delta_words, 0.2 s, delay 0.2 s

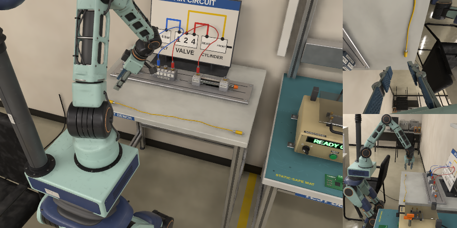R -227 799 1147, -53 82 20, -14 15 -98, 48. Camera 911, -1 65 76, 100 1 0

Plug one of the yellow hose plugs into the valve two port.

R left 31 down 52 near 8 tipnear 5 cw 9 tipleft 11
